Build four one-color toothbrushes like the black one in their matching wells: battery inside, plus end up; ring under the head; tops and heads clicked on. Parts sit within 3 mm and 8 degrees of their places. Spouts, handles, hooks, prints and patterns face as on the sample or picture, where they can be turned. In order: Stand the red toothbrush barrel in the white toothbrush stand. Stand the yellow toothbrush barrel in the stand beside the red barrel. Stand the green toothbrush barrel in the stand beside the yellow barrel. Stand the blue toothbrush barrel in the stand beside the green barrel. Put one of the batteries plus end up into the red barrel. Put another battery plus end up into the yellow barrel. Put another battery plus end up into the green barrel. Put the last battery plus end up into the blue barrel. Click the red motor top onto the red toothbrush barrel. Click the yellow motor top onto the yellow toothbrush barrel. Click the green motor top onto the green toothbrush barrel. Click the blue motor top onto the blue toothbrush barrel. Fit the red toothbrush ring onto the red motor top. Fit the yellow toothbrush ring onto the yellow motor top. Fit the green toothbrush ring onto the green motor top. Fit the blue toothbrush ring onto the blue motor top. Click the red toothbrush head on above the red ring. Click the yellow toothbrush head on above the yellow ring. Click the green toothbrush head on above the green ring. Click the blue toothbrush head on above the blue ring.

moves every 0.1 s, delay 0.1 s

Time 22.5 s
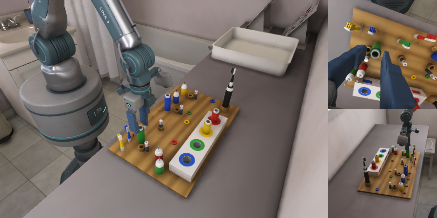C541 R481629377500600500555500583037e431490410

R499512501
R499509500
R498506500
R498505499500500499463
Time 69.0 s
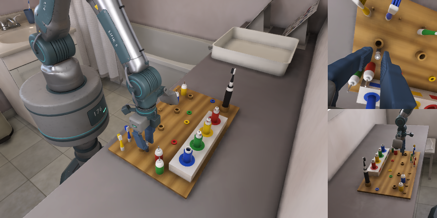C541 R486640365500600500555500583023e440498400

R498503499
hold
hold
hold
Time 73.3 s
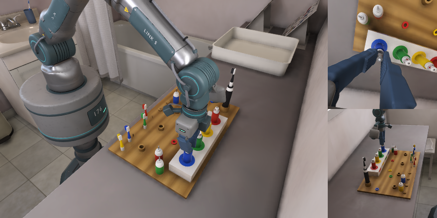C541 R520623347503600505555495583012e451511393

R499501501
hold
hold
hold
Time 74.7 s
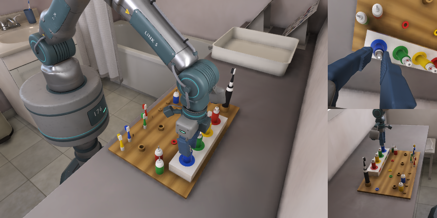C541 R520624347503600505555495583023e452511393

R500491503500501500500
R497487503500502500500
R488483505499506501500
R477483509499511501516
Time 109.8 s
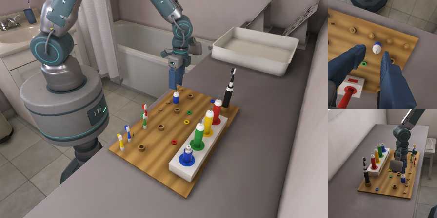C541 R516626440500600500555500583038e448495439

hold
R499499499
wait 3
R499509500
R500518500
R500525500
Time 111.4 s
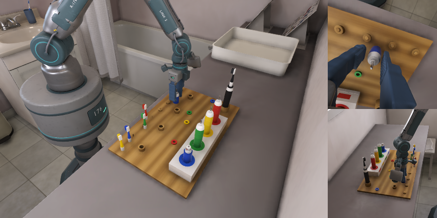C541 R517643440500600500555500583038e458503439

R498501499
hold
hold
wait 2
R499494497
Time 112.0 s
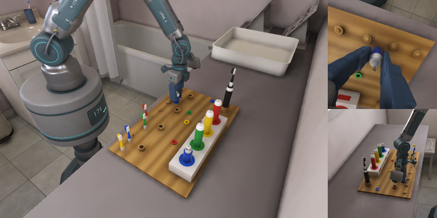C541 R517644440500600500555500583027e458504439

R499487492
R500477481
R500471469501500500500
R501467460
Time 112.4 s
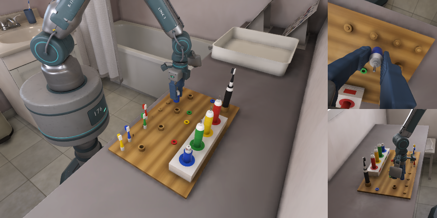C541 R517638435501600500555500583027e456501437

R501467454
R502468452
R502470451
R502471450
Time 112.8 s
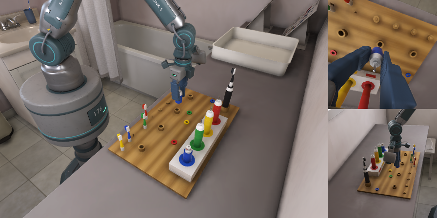C541 R518625416501600501555499583027e449496429

R501472449500500499500
R501474449
R501476449
R502477448
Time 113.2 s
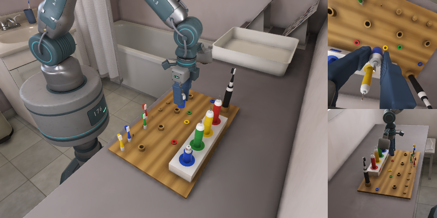C541 R519614395502600502555498583027e444495420

R502479447
R502481446
R502484446
R503489445
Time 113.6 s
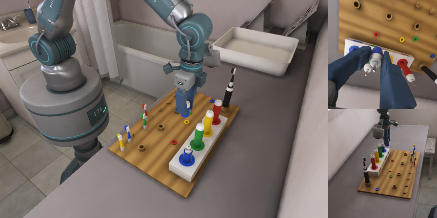C541 R520606373501600502555498583027e444496411

R502497446
R502509453500500499500
R501519463
R501521479
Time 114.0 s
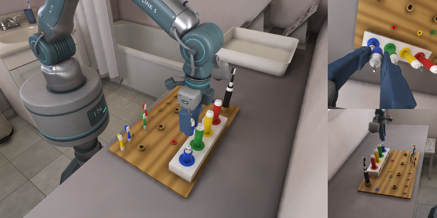C541 R521607352502600503555497583027e447503401

R500517492
R500508501
R499502502
hold
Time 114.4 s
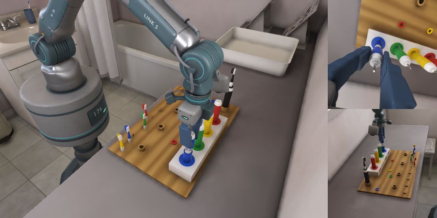C541 R521614348502600502555497583027e449507396

hold
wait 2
R500498503
hold
hold
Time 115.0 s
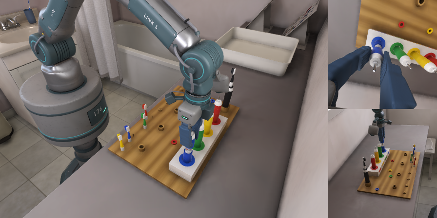C541 R521614348502600502555497583027e449507396

R499499502
hold
hold
R499500501
R498503501
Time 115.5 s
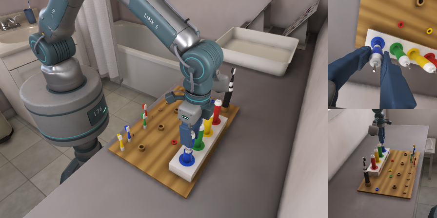C541 R521614349502600502555497583027e449507396

R498504501
R499504501
R499504501
R499504501
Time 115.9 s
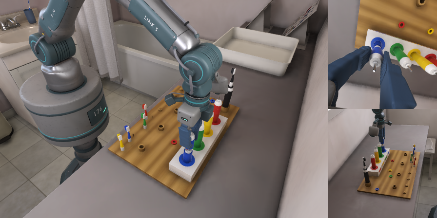C541 R521616349502600502555497583027e450508396

R499504501
R499504501
R499504501
R499503502
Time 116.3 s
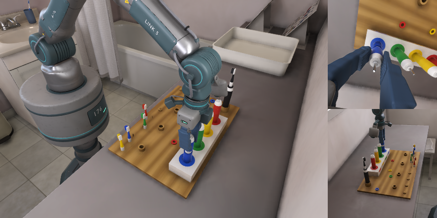C541 R521618349502600502555497583027e450509396

R499504502
R500504502
R500504501
R499503501
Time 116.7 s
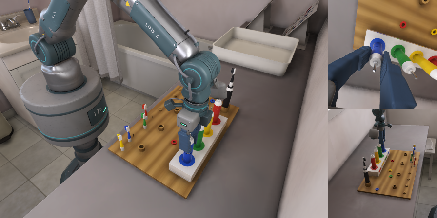C541 R521620349502600502555497583027e451509395

R499502501
hold
hold
hold
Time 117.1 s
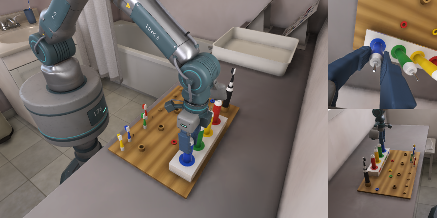C541 R521621349502600502555498583027e451510395

R499503502
R499506502
R499508502
R499510502
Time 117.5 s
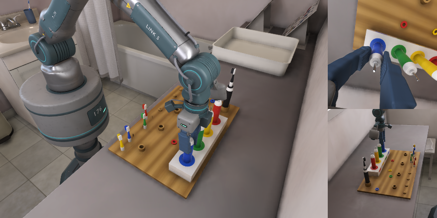C541 R521621349502600501555498583027e451510395

R499513502
R499515502
hold
hold
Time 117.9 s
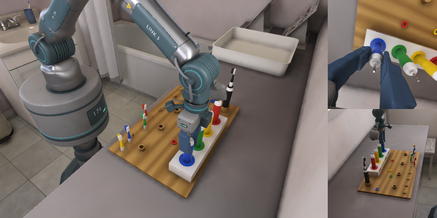C541 R521622349502600500555499583027e452510395

R498508502
R498503502502500500511
R498501502
R498500503
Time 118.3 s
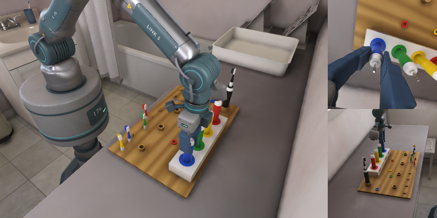C541 R521621348501600501555499583027e452510395

hold
hold
hold
R500498501
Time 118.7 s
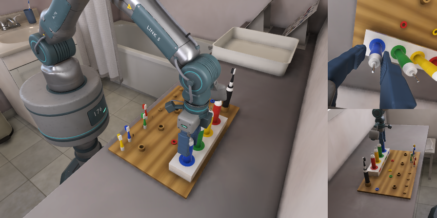C541 R521622349502600502555497583038e452510395

hold
hold
hold
R500497502
R500495503
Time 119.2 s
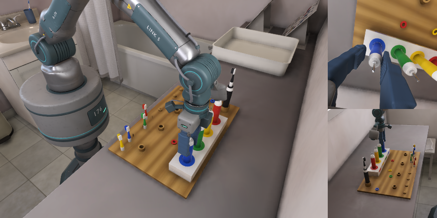C541 R521622349502600502555497583038e452510395

R500491504
R500486503501501499500
R499474504502502498500
R497465507503502498500
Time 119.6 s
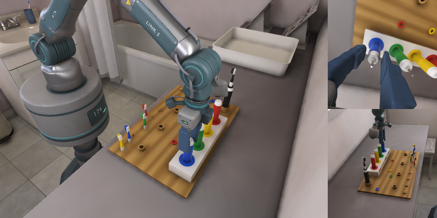C541 R522618350502600503556496583038e451509396

R492465518503502498500
R488476529504503497486
R486499536504503497500
R487522535504503497500
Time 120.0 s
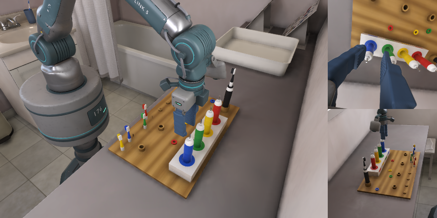C541 R518606358507599508559490580038e444501400

R488539532504503497500
R489544527505503497500
R490546523505503497500
R492546520504503497500
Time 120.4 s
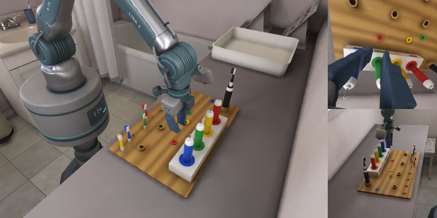C541 R514622370511599513561483577024e443499403

R494543516503503497500
R496538511503502497500
R497528506502502498500
R499518503
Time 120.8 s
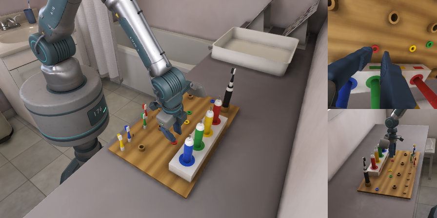C541 R512640375515597518563477574024e448505399

R499507502501501499500
hold
hold
hold
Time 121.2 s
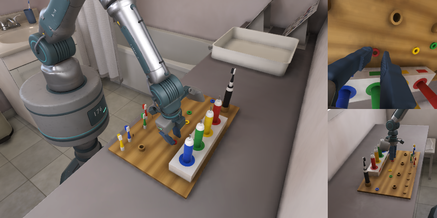C541 R512643376516597518564475573024e450507398

R500505500
R501510500499500500500
R500512500
R500509501
R499506501
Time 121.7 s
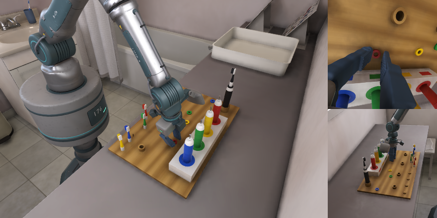C541 R512647375516597518564476573024e452509397

R499503501
R500502501
R500503501500499500495
hold
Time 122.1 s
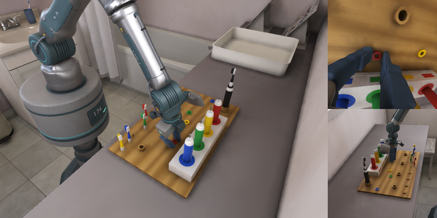C541 R512648375516597517564476573023e453510396

R500504502
R500503502501500499500
R500503502501500499497
hold
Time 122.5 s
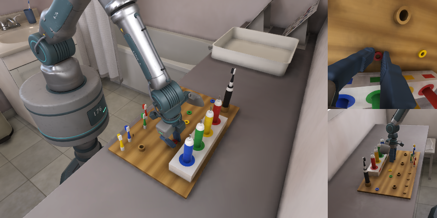C541 R512649375516597517564476573019e453511396

R500503502500500500496
R500503502500500500509
R500503502500500500490
hold
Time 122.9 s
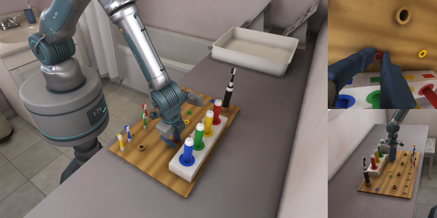C541 R512649375516597518564476573019e453511396

R500503502501500500509
hold
R500503502500500500490
hold
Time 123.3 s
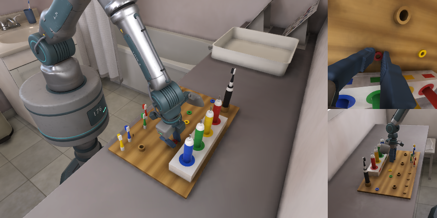C541 R512649375516597518564476573018e453511396

hold
R500502502501500499510
R500501502500499500506
R500498503500492500500
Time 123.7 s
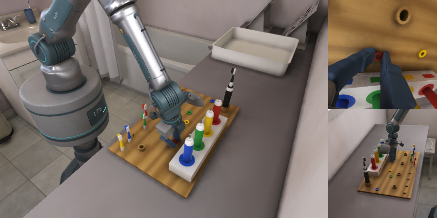C541 R512649375516597518564476573018e453511396

R498497503500485500500
R498498503500484499500
R498500503500486500500
R498502502500491500500
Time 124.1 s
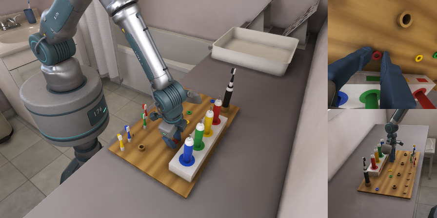C541 R512648376513597520551476583024e453511396

R499503501500496500494
hold
R500504501
hold
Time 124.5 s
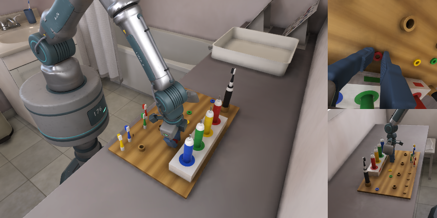C541 R512649376511597521544476586020e454512396

hold
R500502501501501500504
R500501501501500500500
R500498502500495500500
R499496503500489500500
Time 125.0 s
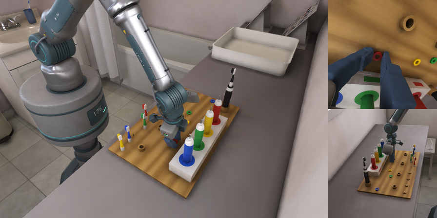C541 R512648376511597521544476587022e454512396

R499496502500487500500
R498497502500487500500
R498500502500488499500
R498503502500490500500
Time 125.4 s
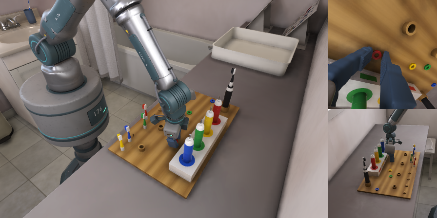C541 R512648377507597523528476593024e455512396

R498503501500494500500
R499503501500498500495
hold
R500504501
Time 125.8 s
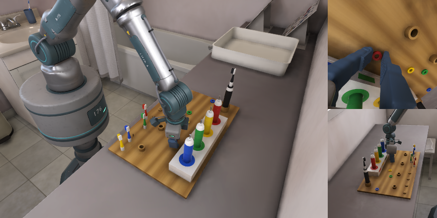C541 R511648376506597523521477595023e455513396

hold
R500503502501500500496
hold
hold
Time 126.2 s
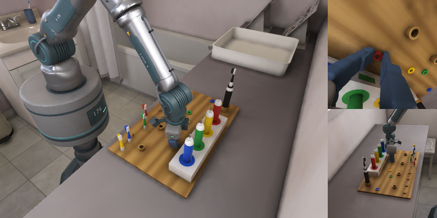C541 R511649376506597523521476595020e455514395

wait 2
R500498502
R500490502500501500500
R501476503500502500500
R502462503500503500500
R507453505500503500500
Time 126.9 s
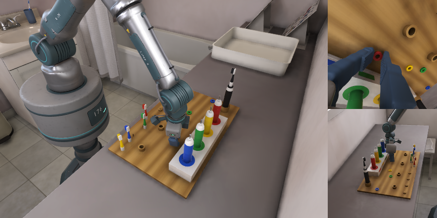C541 R512645377506597523522476595020e454511397

R512450507500503501500
R517450509500504501500
R522453511500504500500
R527456514500504500500
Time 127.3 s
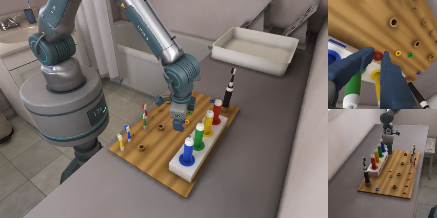C541 R516626379506597523527476593020e448503403

R530459516500504500500
R534463518501504500500
R537467518501504500500
R540473520500503500500
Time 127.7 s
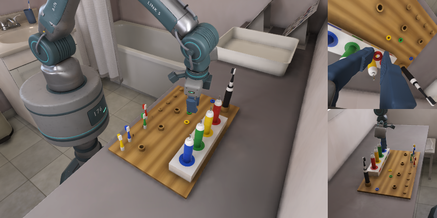C541 R528609385507597522532476592020e448501408

R542479521500503500500
R540490520500503500500
R535500517500504500500
R523507512
